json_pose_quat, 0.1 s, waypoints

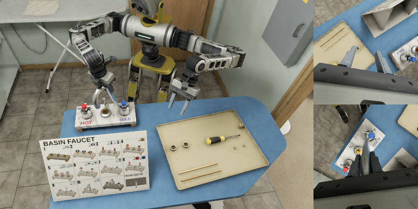R 489 -22 266, -20 11 -97, 17 98 8, 25. L 499 319 297, 47 -12 -88, -25 -97 0, 50. Base. Camera 1108 427 1040, -61 -20 -76, -36 93 5
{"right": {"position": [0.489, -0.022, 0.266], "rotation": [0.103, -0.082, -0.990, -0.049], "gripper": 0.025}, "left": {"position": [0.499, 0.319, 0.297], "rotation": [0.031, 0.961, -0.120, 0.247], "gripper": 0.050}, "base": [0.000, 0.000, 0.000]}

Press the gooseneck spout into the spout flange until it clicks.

{"right": {"position": [0.501, -0.053, 0.233], "rotation": [0.006, 0.231, -0.973, 0.002], "gripper": 0.014}, "left": {"rotation": [0.032, 0.960, -0.125, 0.247]}}
